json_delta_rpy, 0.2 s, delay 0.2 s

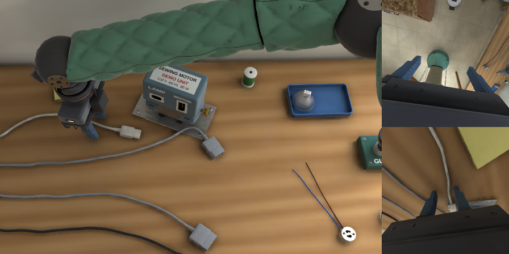R 624 -832 23, -18 5 -98, -29 -96 1, 39. L 641 -33 562, 0 0 -100, 0 -100 0, 110. Camera 524 -327 954, -9 -46 -88, -100 7 6

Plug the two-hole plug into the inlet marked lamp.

{"right": {"position": {"x": -23.4, "y": 4.3, "z": 11.5}, "rotation": {"roll": 1.1, "pitch": 3.9, "yaw": 3.2}, "grip": 0.48}, "left": {"position": {"x": -1.0, "y": 0.2, "z": 0.5}}}
